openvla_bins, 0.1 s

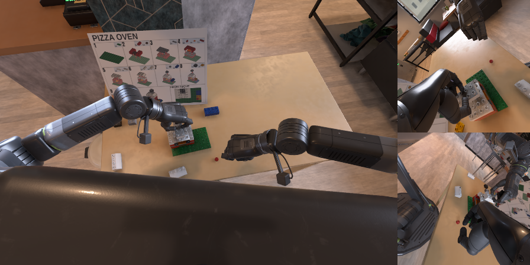R 124 92 613, -1 39 92, -100 -8 3, 0, tips 17 37 106, 18 57 108, 6 44 74, -10 40 66, -21 39 59. L -73 -16 646, 1 38 92, -97 23 -8, 8, tips 17 -30 107, 18 -61 108, 7 -45 65, -10 -42 58, -22 -41 52. Base. Head 5 66. Camera 692, 0 -40 -92

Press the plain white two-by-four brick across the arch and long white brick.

128 128 128 128 128 128 0 128 128 128 128 128 128 128 128 128 128 128 128 128 128 128 127 129 129 129 128 129 0 128 128 128 128 128 128 128 128 128 128 128 128 128 128 128 128 128 128 128 128
